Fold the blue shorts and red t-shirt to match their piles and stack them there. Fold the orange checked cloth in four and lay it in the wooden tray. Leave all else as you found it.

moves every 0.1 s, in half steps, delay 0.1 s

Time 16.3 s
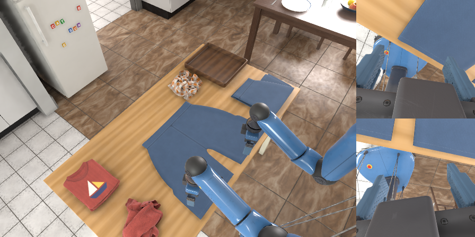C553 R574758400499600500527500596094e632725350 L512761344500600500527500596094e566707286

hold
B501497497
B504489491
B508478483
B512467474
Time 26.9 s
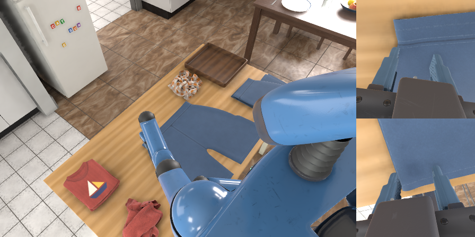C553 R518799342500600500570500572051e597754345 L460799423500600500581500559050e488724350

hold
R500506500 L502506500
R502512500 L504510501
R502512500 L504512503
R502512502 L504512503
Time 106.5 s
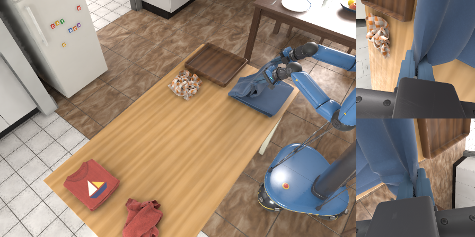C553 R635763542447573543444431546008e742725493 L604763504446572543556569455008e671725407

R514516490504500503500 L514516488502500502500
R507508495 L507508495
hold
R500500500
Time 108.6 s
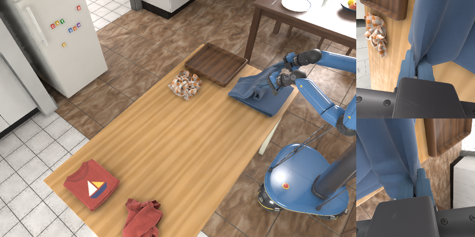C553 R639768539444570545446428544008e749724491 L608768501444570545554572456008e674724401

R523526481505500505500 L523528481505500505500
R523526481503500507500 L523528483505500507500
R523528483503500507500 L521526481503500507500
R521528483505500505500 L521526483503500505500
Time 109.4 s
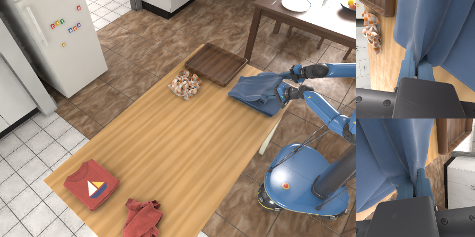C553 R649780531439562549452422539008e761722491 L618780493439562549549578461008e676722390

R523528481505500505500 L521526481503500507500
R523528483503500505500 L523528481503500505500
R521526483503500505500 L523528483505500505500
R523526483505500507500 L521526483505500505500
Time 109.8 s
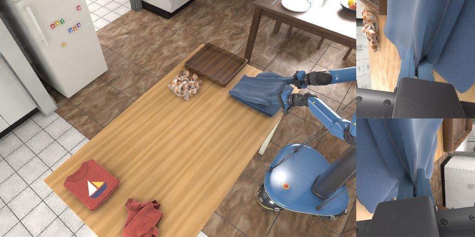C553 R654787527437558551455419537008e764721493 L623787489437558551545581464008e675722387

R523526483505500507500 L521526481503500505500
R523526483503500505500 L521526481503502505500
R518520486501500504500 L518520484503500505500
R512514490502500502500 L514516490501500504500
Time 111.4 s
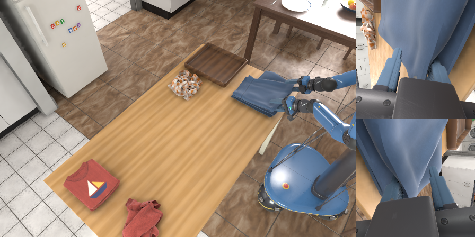C553 R660790522436556552456417535043e767720496 L629790484436556552544583465043e672721383

R523486483497500495503 L523486483495500495503
R523486481495500495500 L523486483495500493500
R521486483493500493503 L521486481495500493503
R518484486493502493500 L518484484495498493500
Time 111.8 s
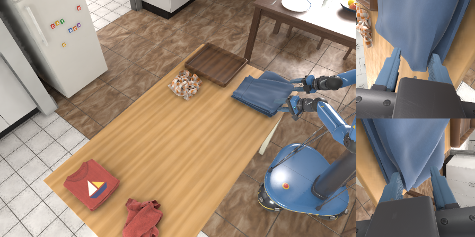C553 R665787518438561550453420538049e772718499 L634787480438561550548579462049e671719378

R516482488493502491504 L516484488493498491504
R512480488491500491500 L514480490493500489500
R512478490489500490505 L511478492492500487505
R511478492490502488500 L511478492492498487500
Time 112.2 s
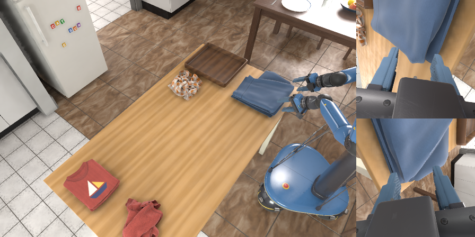C553 R668782515443568546448426543058e775716501 L637783477443568546554573458058e669718375

R509476493488504488500 L511476492492498487500
R507480495489502490500 L507480493492498487500
R505486497493502493500 L503486496493498491500
R502492498497502495500 L502492500497498495500
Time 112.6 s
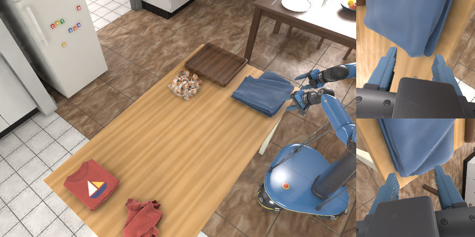C553 R670778514450576541443435550058e777716499 L639778476450576541561565455058e671717373

R500498500498500498503 L500498500500498498503
R500500500 L500500500
hold
hold
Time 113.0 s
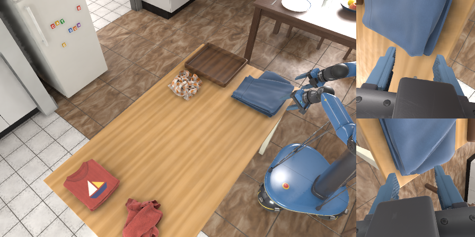C553 R670777514451577541442436551058e777716499 L639777476450577540563564455061e671717374

hold
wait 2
R496498499496506501500 L494496499501496496500
R492494497490512501503 L490492497503490490503
R490490497484516502500 L486490496504482484500
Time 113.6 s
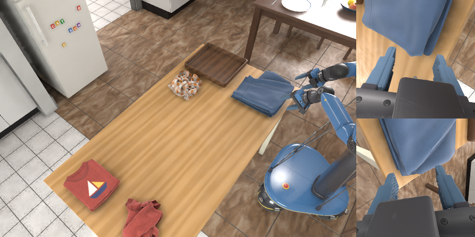C553 R670777514451577540443437553061e776716499 L639777476451578539564563456061e672717374

R488488496480522501506 L483490493505478480506
R486488496478524501500 L480488495505476479500
R484488496478526501506 L480486495505476479509
R484488496478526499500 L480486495505474480500
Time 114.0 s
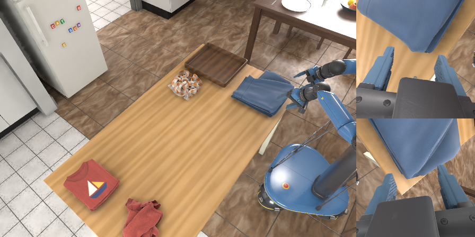C553 R667775513456583536454445570067e772718496 L635775474456583535578554469067e677718376

R484488496480526499503 L481488493503474480500
R486488496480526497500 L481488493503474480500
R486488496480526497500 L480488495503474480505
R484486496482526497500 L480488495501474482500
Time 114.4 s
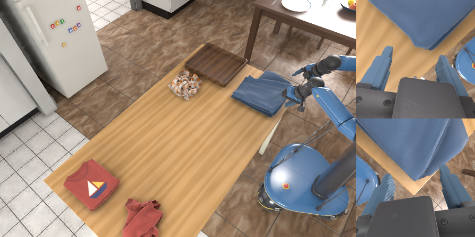C553 R664772512464588530469458586072e765720494 L631772473463588530590541488070e681719381

R484486496482528497505 L483488493501472482500
R486488496482528497500 L483486493501472482500
R486488496482528497503 L481486493498472484505
R484488496484528496500 L480488495498472484500
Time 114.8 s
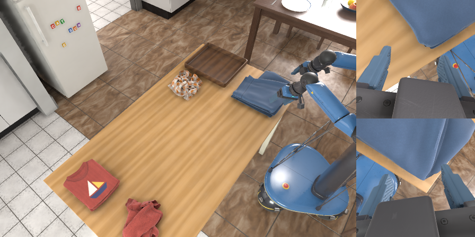C553 R661769511471593524488472595077e757723493 L627769472471593523596528508075e682721388

R484488496485528494500 L480488495498472484503
R486488496485528494500 L481488493498472484500
R486488496484530496505 L480488495498470484500
R486488496485530494500 L480486495496470485500
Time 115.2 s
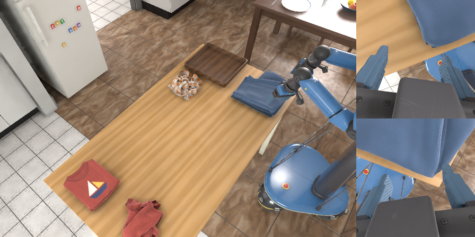C553 R657767510479596518509484598080e748724493 L622767471479596517595515529083e680723396

R484486496487528494500 L481486493496472485505
R484488496487528494500 L481488493496472487500
R486488496487530492505 L481488493494470487503
R486486496489530490500 L480488495494470487500
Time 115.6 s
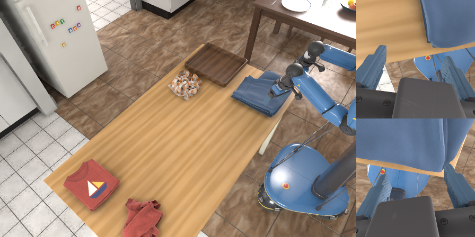C553 R654764509487599511531494595085e739725494 L618764469487599511587506549088e676724403

R486488496489530490503 L480488495494470487500
R484488496489530492500 L483488493494470487500
R486488496491528493500 L483486493493472489504
R490490497493524493500 L484490496493478493500
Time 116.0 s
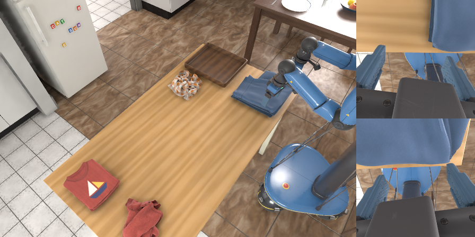C553 R651761508495600504552499585093e730724495 L614761468496600504573501568091e670725410

R492492497495516493500 L490492497495484495500
R496494497497508495500 L496496497499490496500
R500498498
hold
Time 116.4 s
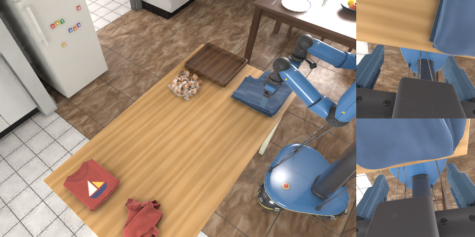C553 R649759508500600500563500578093e724724496 L611759467500600500563500577094e666725414

R500500500
hold
hold
hold
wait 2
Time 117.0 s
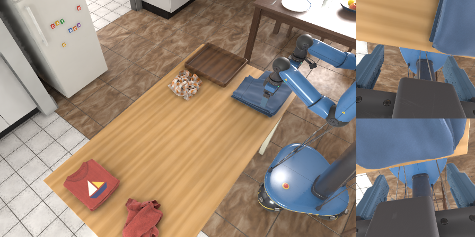C553 R649760508500600500563500578093e724724496 L611759467500600500563500578094e666725414

L502500500 B500501500
B501504500
L500500500 B501508500
B501513500
L496500497500500500500 B502517500
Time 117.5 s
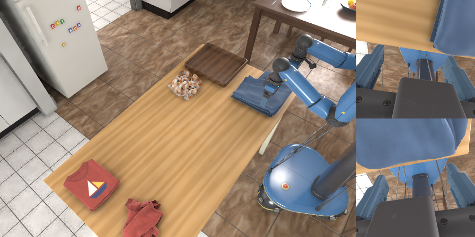C553 R648760507500600500563500578093e723724495 L611759466500600500563500578094e665725413

B503521499
B503526499
B503530500
B504533500
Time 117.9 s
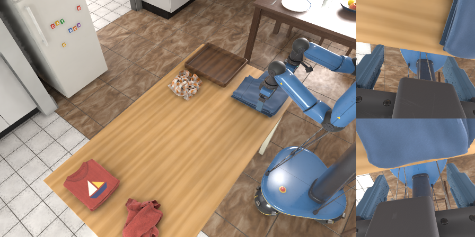C553 R641760500500600500563500578093e716724488 L604759460500600500563500577094e658725406

B504536499
B504540499
B505543499
B506546499
